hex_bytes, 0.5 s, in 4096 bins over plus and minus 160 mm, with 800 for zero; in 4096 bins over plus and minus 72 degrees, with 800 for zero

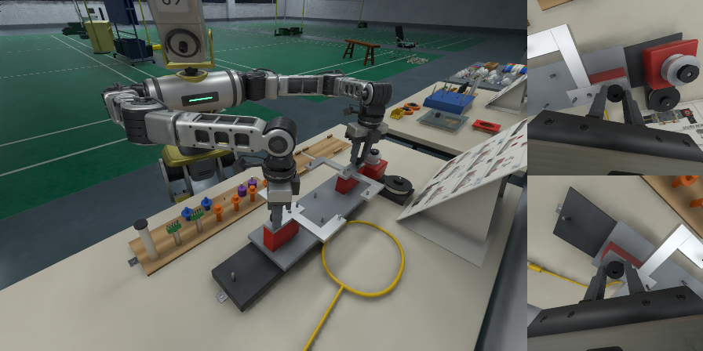R 34 410 404, 0 100 0, -2 0 100, 32. L 312 407 662, 0 100 0, 96 0 27, 27. Base. Camera 559, 1 58 81, 100 -1 0

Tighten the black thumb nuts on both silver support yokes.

8048037F68007FE6D5A2C8087FA8077FF8017FCA2C800800800
